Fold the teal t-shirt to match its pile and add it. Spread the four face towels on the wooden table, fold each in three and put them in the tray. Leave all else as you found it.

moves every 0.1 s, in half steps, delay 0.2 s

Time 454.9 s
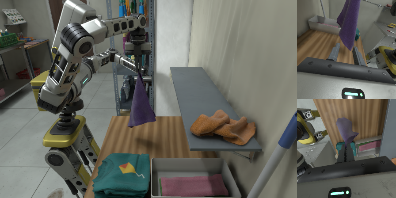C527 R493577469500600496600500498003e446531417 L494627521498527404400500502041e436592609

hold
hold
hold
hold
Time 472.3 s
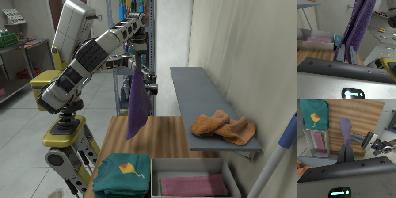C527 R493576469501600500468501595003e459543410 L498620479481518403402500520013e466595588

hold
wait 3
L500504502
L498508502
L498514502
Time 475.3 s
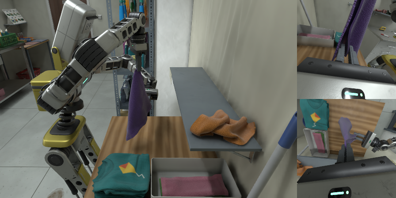C527 R493576469501600500467501595003e458543410 L498628481481518403402500520013e465598588

hold
hold
hold
hold
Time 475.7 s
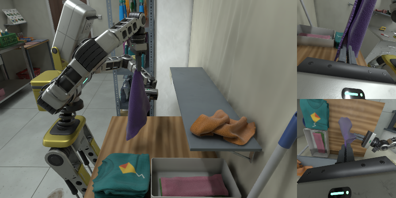C527 R493576469501600500467501595003e458543410 L498628481481518403402500520004e465598588

hold
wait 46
R502502498500506500500 L501498504502498500500
R503504496500510500500 L501498508504498501500
R503504494500512500500 L500498512506498499500
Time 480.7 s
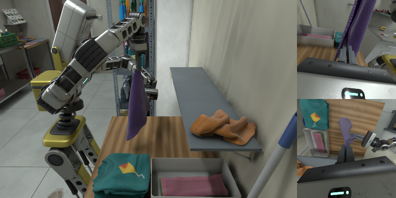C527 R493576469501600500467501595003e458543410 L498628481481518403402500520004e465598588

R505504493500514500500 L500498512508500499500
R505504493500516500500 L502498512508498499500
R505506491500516500500 L502498514510498499500
R505508491500518500500 L500496516510498497500
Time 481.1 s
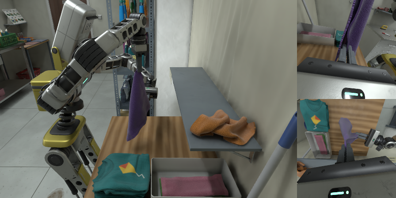C527 R494577468501600500476501597003e458543409 L498627483482522404402500519004e464596590

R507508491500520500500 L500496516510498497500
R507508491500522500500 L502494516512498500500
R507510491500522500500 L504494519512498500500
R505510491500524500500e495496493 L502494518512498498500
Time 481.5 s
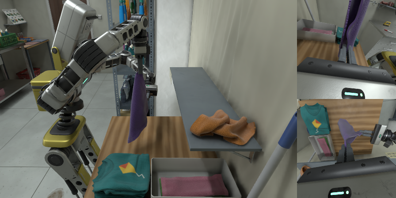C527 R495578466500600499490501599003e458543408 L498627487484529406401500517004e462591592

R507510491500524500500e493494495 L502494518512498498500
R507512493500526500500 L502492516514498498500
R507514493500526500500 L504492519514496498500
R507512491500526500500 L504492519514496498500
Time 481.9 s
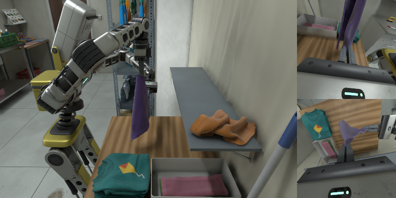C527 R497580464500600499507501600003e457543406 L499625491486538409401499515004e460586593

R507512493500528500500 L504492519516498498500
R507514493500528500500 L502492516516498498500
R507514493500528500500 L504492515516498498500
R507514495500530500500 L504492515514498498500
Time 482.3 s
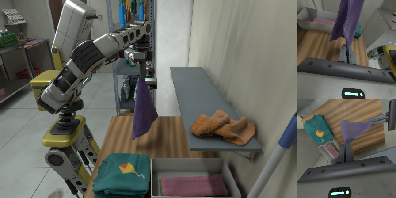C527 R498583462500600499527501596003e457543406 L499624495488548413401499513004e458580594

R504514497500530498500 L506490517514496498500
R504514497500530498500 L506492517516496498500e493464493
R505512495502530500500 L506492515519496496500
R507514495504528497500e491496491 L506490515519496494500
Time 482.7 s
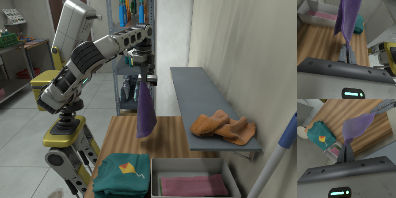C527 R500586461500600499548500588003e457543405 L500622498491558419401500511004e457574594

R507516495507528493500e486494484 L506488515519496490500
R504516497507528491500 L504488517520494488500e486474498
R504516497509528491500 L504488515520494488500e488480500
R504516497509528491500 L506488515520494488500e490478497
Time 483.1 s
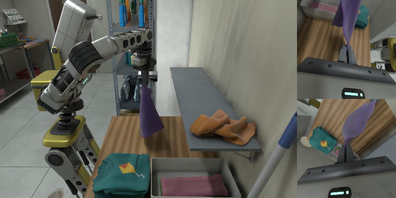C527 R501590460503600502566497575003e455543403 L502620502496569428400503508004e455566592

R507516495507528491500 L506488513520494488500e491478495
R504518497507528493500 L504488513517494490500e493482495
R504518497509528493500 L506486513517496490500e491478495
R506518499507526491500 L506486513518496488500e491474491
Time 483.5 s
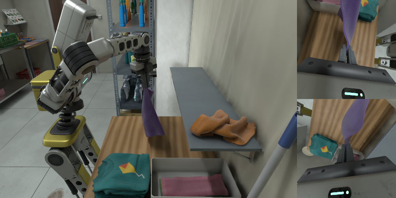C527 R502593459511599506580487559003e452542398 L503617505506579439401511504004e452562592

R506518497507526491500 L504488513520494488500e493480491
R504516499507524493500 L504488513517494490500e497488494
R504518499507524493500 L505486511515496492500
R504518501507524493500 L505486509515496492500
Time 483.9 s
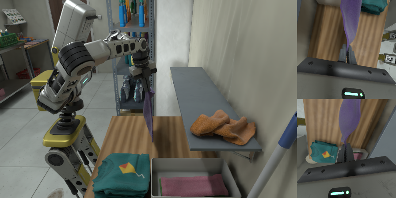C527 R503597459518598509589479541003e450542396 L504614508515586451402518502004e451557590

R504516499507522493500 L503488508515496490500
R504516501507520495500 L503488506515496492500
R504516501505520495500 L505486507515496492500
R504516501505518495500 L505488507513496492500
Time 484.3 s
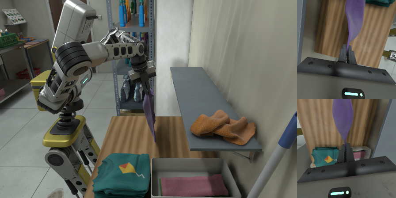C527 R504601459525596510593473523003e448542394 L505611510522589461403525502004e449553588

R504512501505516495500 L503490506511496493500e497490492
R502512502505516495500 L503490506511496493500e503496494
R502512502505514495500 L503490504511498493500e503496494
R502510502503512496500 L502492502509498495500
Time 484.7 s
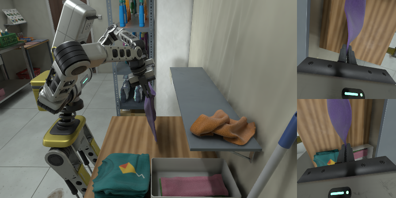C527 R505604459530595510595469511003e448541394 L506609511528591470405530502004e448549585

R502508500502512498500 L502492502506498497500
R502506500
hold
hold
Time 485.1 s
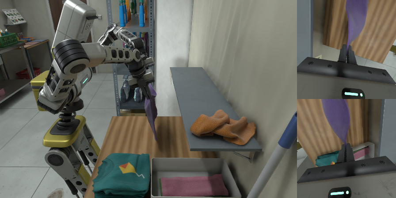C527 R505607459534594509594466499003e447540395 L506607512532592478406534502004e449548584

hold
hold
hold
hold
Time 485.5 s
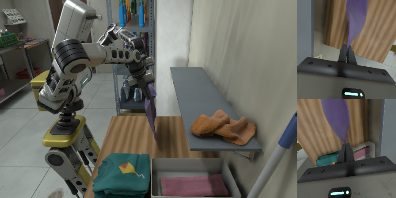C527 R505607459534594509594466498003e447540395 L507607512533592478406534502004e449547583

hold
hold
hold
hold
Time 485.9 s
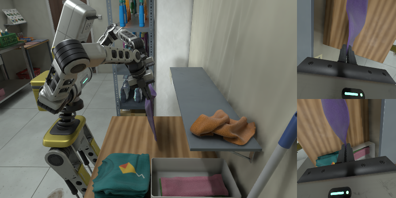C527 R505607459534594509594466498003e447540395 L507607512532592478406534502004e449547583

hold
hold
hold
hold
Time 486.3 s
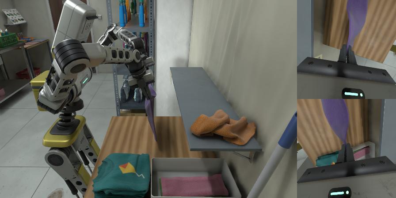C527 R505607459534594509594466498003e447540395 L507607512532592478406534502004e449548583

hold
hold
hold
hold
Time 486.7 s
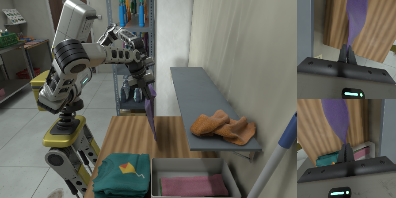C527 R505607459534594509594466498003e447540395 L507607512532592478406534502004e449548583

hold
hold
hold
R510500499501500496500 L510502503501500496500
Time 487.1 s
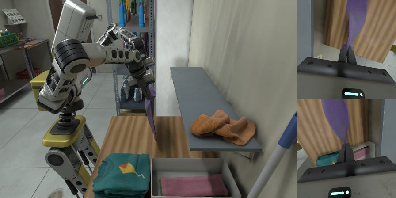C527 R505607459534594509594466498003e447540395 L507607512532592478406534502004e449548583

R521502497501500494500 L519504507501500494500
R529508496499500492500 L529506508501500494500
R535510495499500490500 L535508511501500492500
R539514495499500490500 L539514511500500488500
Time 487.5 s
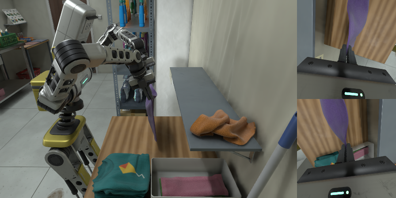C527 R507607459536593510593464498003e448540395 L508607513534591478407536502004e449548584

R541516495500500488500e520518499 L539518509500500488500
R539522497500500488500e521520497 L538520505500500488500
R535524496502500488500 L534524500500500488500e520524503
R533530498502500488500e520520501 L532530500500500488500
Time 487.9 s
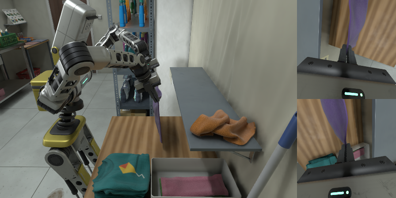C527 R515610458543590509590457499003e451543396 L517610515541589478409542502004e451550584

R528536502499500490500e525528497 L530536502499500490500
R520538501499500492500e522526499 L520538499499500492500e518522502
R508538499501500492500e519524494 L508540499499500492500e517530508
R496540499e517528490 L498540500e511526509
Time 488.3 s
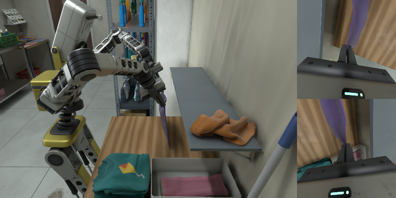C527 R522616458550586509587450499003e456547396 L523615515548585478413549502004e455554583

R488542500500500498500e513524492 L490542501e507520505
R484542500e510518497 L484542500e507524509
R482540500e511522493 L480540501e508530513
R478536501e512530487 L478536501e505526511
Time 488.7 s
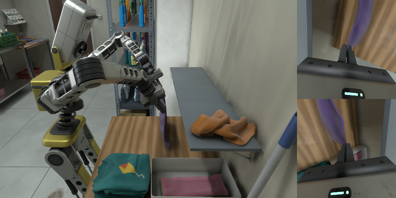C527 R523626457553584509585447499003e459553394 L524625515551583478415553502004e458560585

R476534501500500502500e509526489 L476534499500500502500
R472534498e507516495 L472532500
R468530500500500502500 L467530502500500502500
R466530502 L466530502e500524512
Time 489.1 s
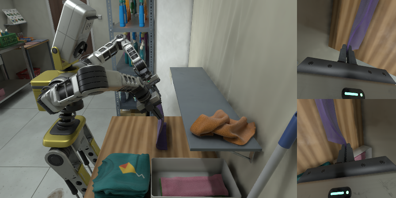C527 R518634458553584509585447499003e462558392 L519634515551583478415552502004e459565587

R466528500500500502500 L464530501502500502500e502534512
R464530499499500504500 L464530501
R464530499 L464528499500500502500
R464528501 L464528499499500504500
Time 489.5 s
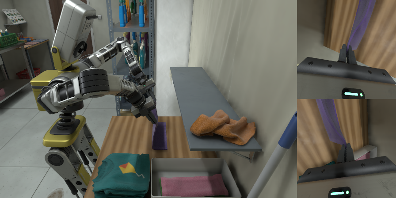C527 R511640458552585509585448499003e463560392 L512640515550584478414551502004e459569590

R466528502502500502500 L466530502
R466530500 L466530502
R466530500500500502500 L466530502500500502500
R466530500e511534495 L466528500
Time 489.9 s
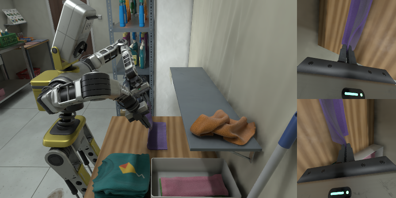C527 R503647458550586509586450499003e464563391 L504646515548585478413550502004e459573592

R467528502499500504500e511536493 L468528500500500502500
R468528500e510526499 L468530500
R468528500 L466528502500500502500e499534510
R467528502500500502500 L467526502499500504500e497536510
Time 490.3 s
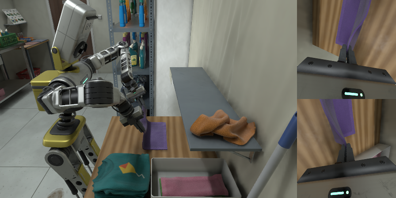C527 R496653458549587509587451499003e466569390 L497653515547585478413549502004e459577593

R471524502 L472524500
R478518499 L478520499
R484514498 L484514500
R490508501 L492506501
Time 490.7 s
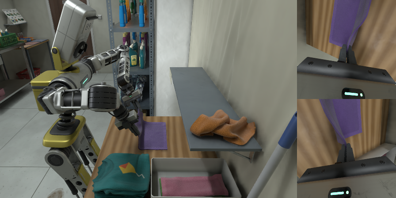C527 R489659458548587509588452499003e468573391 L490658515546586478412547502004e459584594

hold
hold
L500500500
hold
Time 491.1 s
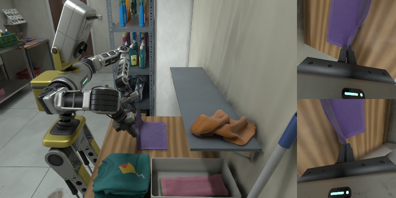C527 R487661458548587509588452498003e469575392 L488660516546586478412547502004e459585594

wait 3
R494508501500500502500 L494506503504498503500
R488516502499500504500 L487514506505498505500
R481522504501500506500 L481522510507498507500
R475528505501500508500 L476528511509496509500
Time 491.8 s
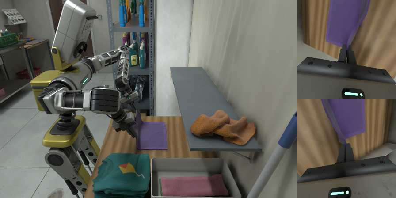C527 R486661458547588509588453499003e469576392 L487661516545587479412547502004e459585594

R469532504499500508500 L470532512511494511500e511526495
R467534504499500508500 L468534514511496511500e507532495
R465536505501500510500 L466534514511496511500e511522489
R463536505501500510500 L462534511508496513500
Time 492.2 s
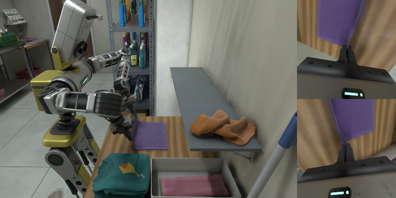C527 R480668459542590509591458499003e471580394 L481667518539591487408539502004e461589592

R463532505501500508500 L462534509504498513500
R463534505501500508500 L462536509502498512500
R465530505501500506500e502548500 L465530507501500510500e493526507
R469526502499500506500e500546498 L467526506501500508500e489534509
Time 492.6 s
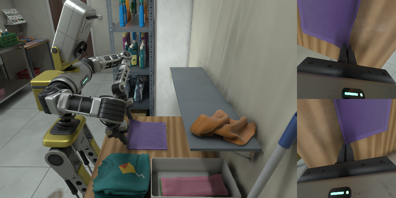C527 R472675460536593510593464498003e473587396 L473675521531595492405531502004e463593591

R474520501499500506500 L473520505501500508500e489528511
R482514502499500504513 L481516504499500506512e494514503
R490508501 L490508503
hold
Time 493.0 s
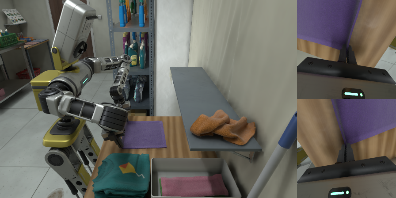C527 R466681461532594509595468498003e474595397 L467680522525597492403525502004e461600592

R500500500
L500500500
R498498498500500502500 L498500502502500502500
R495498495501500504500 L496498503501500504500
R489498492501500506500 L491498507499500506500
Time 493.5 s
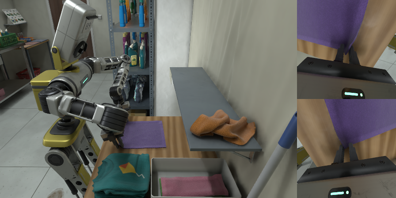C527 R465681461531595509595469498016e474596397 L466681522524597492403524502016e461600593

R483498490499500508500 L486498512499500508500
R482498485498500512500 L484498516500500512500
R484494484500500514500e484494468 L484494516500500514500e479492519
R492486487502500516500 L491484511500500514500e482492514
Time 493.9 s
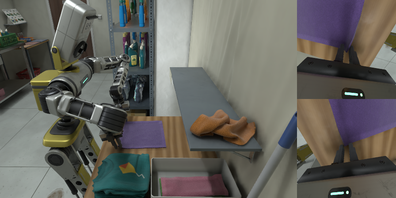C527 R462681459526596509597474498016e473595395 L464680524519598492402519502016e459599594

R501476494500500516503 L501474508500500514503e489480509
R516460498500500516500 L516460504500500514500
R528452500500500516500 L528454500500500512503
R534466500502500512500 L535468496
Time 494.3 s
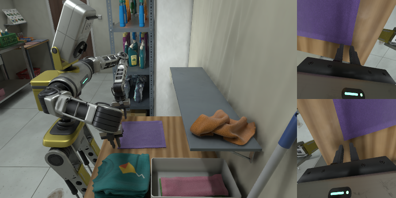C527 R461677457514598510599486498019e470591390 L463676527508599493400508502019e456596598

R536486503503500506504 L537486495501500504500
R540496503501500504500 L539496495
R542498501 L541500495504500501504
R544500504502500502500 L543502494504500501500
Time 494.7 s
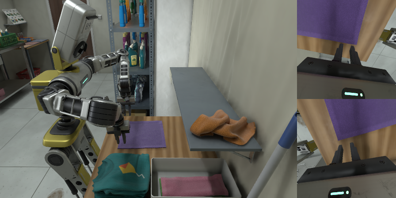C527 R468671457507599511600493498023e468583387 L469670526503600493400503502022e457591597

R546500504504500503504 L545500492
R548500504 L547500492502500502500
R550500505502500502500e506496513 L549500492502500502504e523492479
R552500507502500502500 L551500493502500500500e524490473
